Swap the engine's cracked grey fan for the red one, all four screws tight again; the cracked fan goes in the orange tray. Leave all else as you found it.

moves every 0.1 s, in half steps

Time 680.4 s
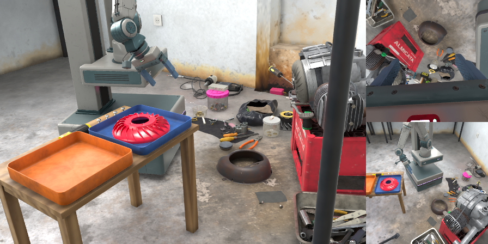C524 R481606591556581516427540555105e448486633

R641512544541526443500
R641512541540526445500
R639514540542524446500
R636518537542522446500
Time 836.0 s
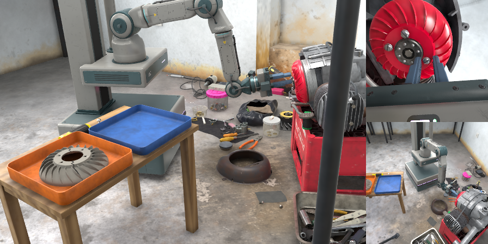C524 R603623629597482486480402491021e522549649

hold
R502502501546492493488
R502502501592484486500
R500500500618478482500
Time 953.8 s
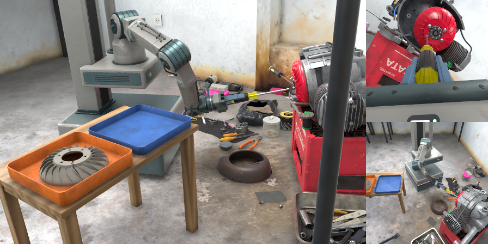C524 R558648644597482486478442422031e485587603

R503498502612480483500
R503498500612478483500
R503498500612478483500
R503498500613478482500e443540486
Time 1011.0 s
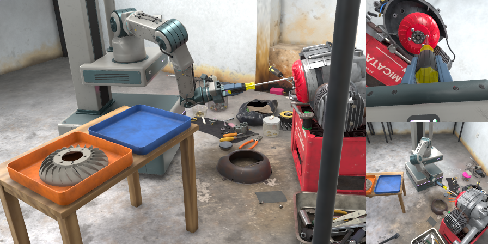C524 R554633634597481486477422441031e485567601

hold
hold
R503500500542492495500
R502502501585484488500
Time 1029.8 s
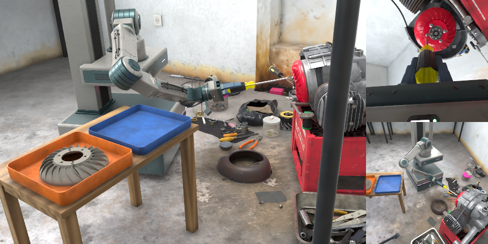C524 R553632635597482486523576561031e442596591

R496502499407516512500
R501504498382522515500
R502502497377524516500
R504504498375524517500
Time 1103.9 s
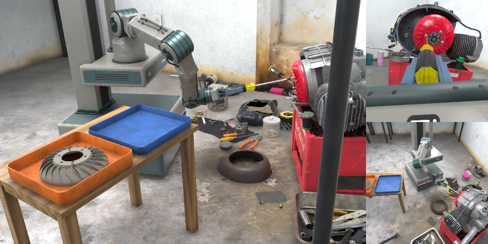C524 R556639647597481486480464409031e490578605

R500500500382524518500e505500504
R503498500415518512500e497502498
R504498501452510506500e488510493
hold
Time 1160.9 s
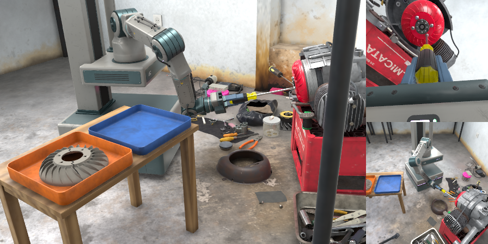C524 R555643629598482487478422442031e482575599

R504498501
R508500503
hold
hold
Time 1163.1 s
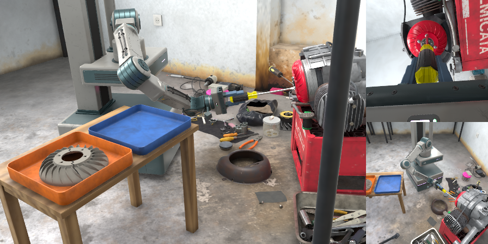C524 R556642632597483486521594526031e449597592

R500492497605478483500
R501494498568486487500
R500496500528494494500
R493498502
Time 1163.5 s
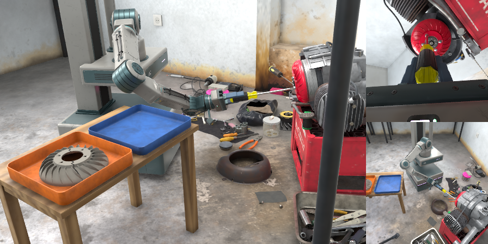C524 R556642632597483486522575562031e444600593

R486500502491500498500
R488504499452508503500
R495504496407518512500
R501504496381524516500
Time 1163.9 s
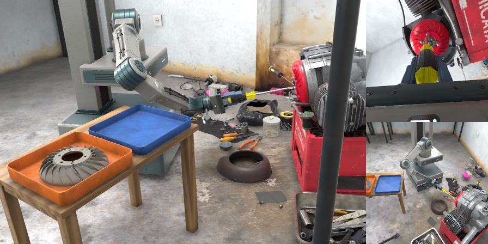C524 R554642631597481487522594525031e446598592

R502502494377526516500
R502504494377524516500
R502502494375524517500e541468499
R501502496375526517500
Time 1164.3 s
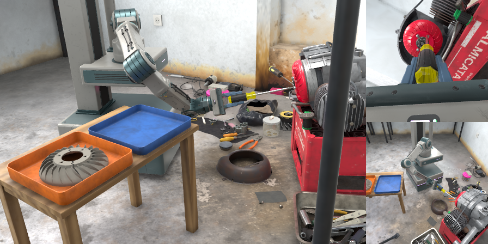C524 R554643630597481487508580441031e455591591

R501502496377526516500
R501502496377524516500
R501502496375524517500
R502502497375526517500
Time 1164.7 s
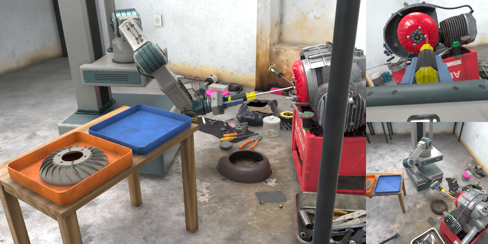C524 R554643629597481487488507401031e465584593

R502500501377526516500
R500500500377524516500
R500500500382522518500
R503500500415518512500
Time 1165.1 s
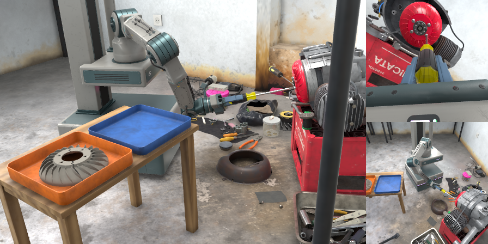C524 R554643629597482487478431431031e477578597

R507498501452510506500
R504500501482504501500
R503500502
hold
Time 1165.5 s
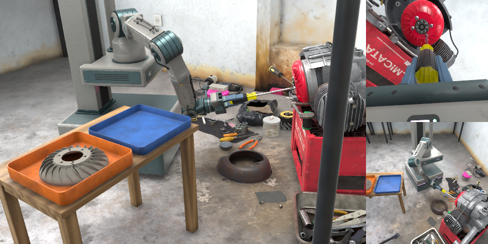C524 R555643630597481486476422442031e480577598

R502500504
R502500504
R504502505
R502502504
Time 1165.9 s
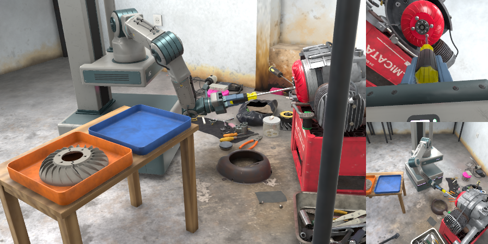C524 R555643630597480486476422442031e481577599

R502502504
R503498500
R505496496
R505496494
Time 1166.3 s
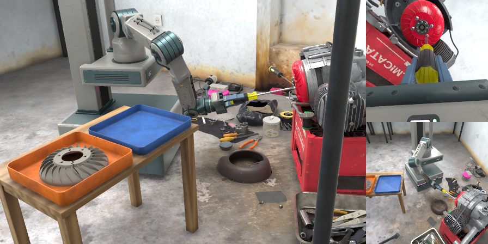C524 R556643630597481486476422442031e481577599

R502498497
hold
hold
R502500501544492496500e474510488
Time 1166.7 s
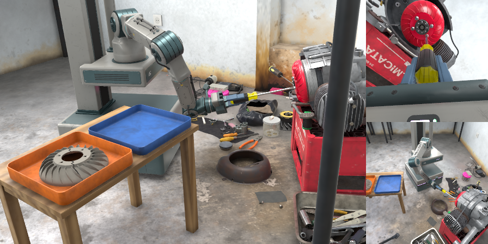C524 R556643630597481487477423441031e481577599

R503502502587482489500
R505504504609478486500
R504502505609478486500
R502500507611478487500e448532485
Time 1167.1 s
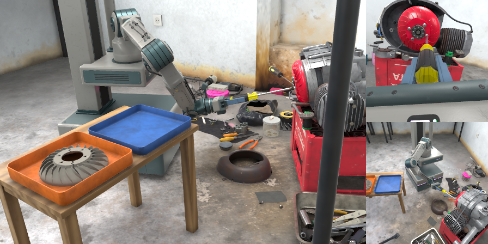C524 R556644630597481486484487402031e472583595

R502498507612476486500
R502498507612476486500
R502496507611476485500
R502496507611476485500
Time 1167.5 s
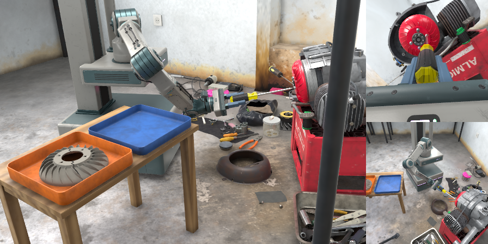C524 R556644631597481486498553415031e462589593

R502494507611476485500e452532496
R501492506611476485500
R502492504611476485500
R500492503612476483500
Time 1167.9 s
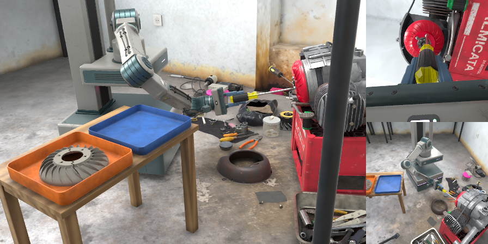C524 R556643632597482486516598487031e452595592

R500492500610476482500
R500492500610476482500
R500492497603478484500e487504500
R501494498568486487500e503498500
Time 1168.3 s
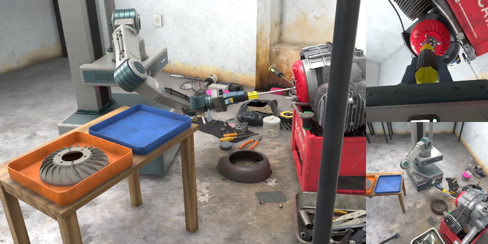C524 R556642632597482486522578558031e446599592

R500496500528494494500
R493498502
R486500502491500498500
R488504499451508505500
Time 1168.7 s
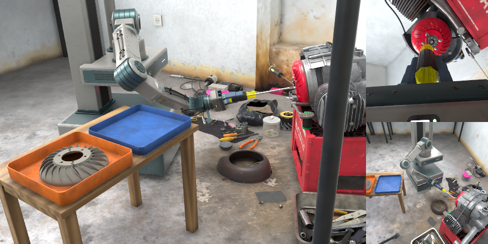C524 R554642632597481487523578559031e446598592

R495504496407518512500
R502504497382524515500
R502506497377524516500
R502504497375524517500
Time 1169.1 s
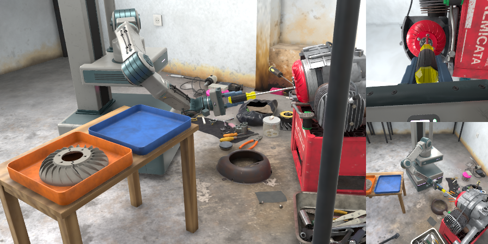C524 R554643631597481487517597481031e453593592

R501504496375526517500
R501504496377526516500
R502504494377524516500
R502502497375524517500
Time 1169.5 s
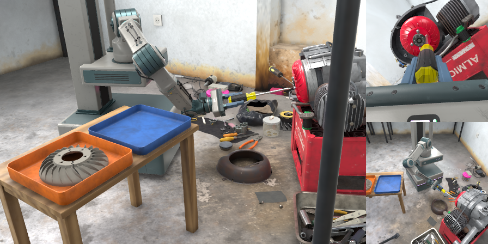C524 R554643630597481487500558418031e464586593

R502502497375526517500e541476509
R503502500377526516500
R500500500377524516500
R502498501375524517500
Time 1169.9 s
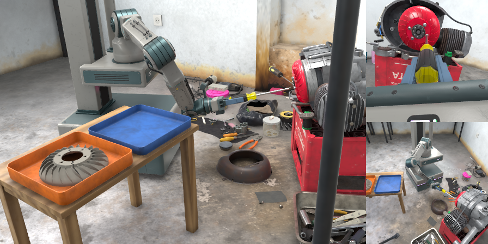C524 R555644630597481487481464409031e473581595

R500498500381524516500
R503500500416518511500
R506500499454510504500
R504498498483504502500
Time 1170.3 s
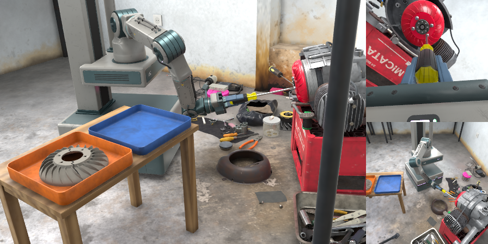C524 R555644630597481487476423441031e482577600

R501496498
R501496496
R501496496
R501496496e489502494
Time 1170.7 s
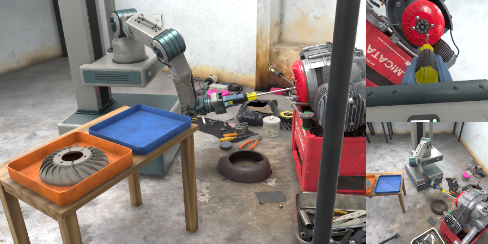C524 R555643629597482487478422441031e483575600

R501496496e489502494
R501496496e498498499
R501496496e502500501
R504498498498502499500
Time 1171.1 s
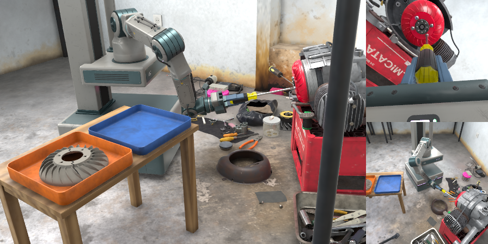C524 R555643629598482488478422441031e482575599

R508500503
hold
R503500502
hold
hold
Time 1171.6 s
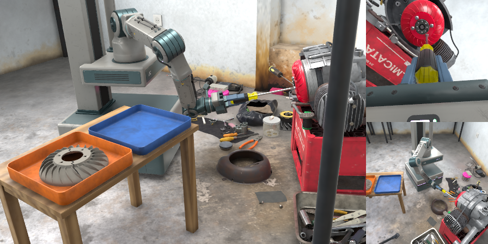C524 R556643629597481487477422442031e482576599

R503502502543492493500
R504504505587484489500
R504502505611478485500
R502502507611478485500e443536479
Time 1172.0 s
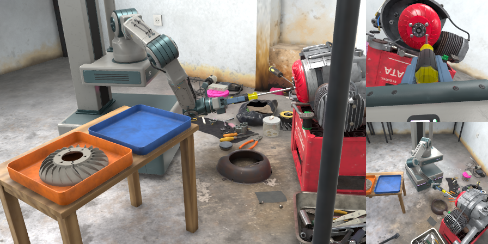C524 R556644630597481486481468407031e476580597

R502500507611478485500
R502498507612478486500
R502496507612478486500
R502496507612478483500
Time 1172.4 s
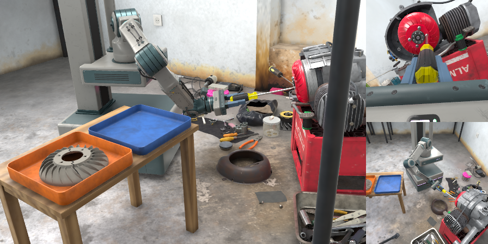C524 R556644631597482486495544410031e466586593

R502496507612478483500
R501494506612476483500
R500492503611476485500e450532496
R500490503609476483500e453532499
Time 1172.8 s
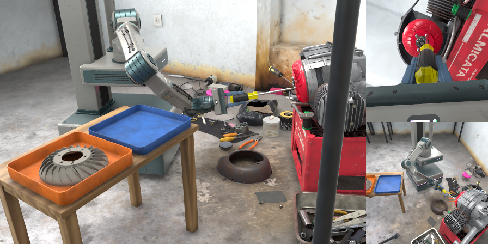C524 R556643632597482486513594468031e456593592

R500490503610478482500e453530499
R500492500610478482500
R500492497610478482500
R500492497605478483500
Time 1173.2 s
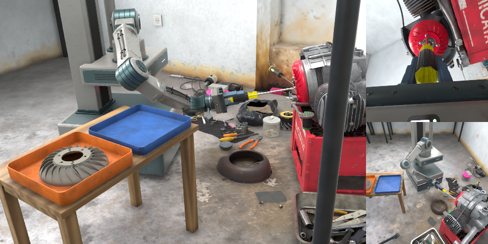C524 R556642632598482486522587544031e447598592

R500494497568486487500
R500496500529494492500
R493498502
R486500502491502498500
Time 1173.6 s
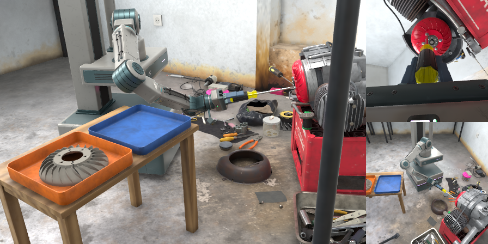C524 R555641632597481487523575562031e444600593

R488504499451510505500
R495504496407518512500
R501504496381524516500
R502504494377526516500
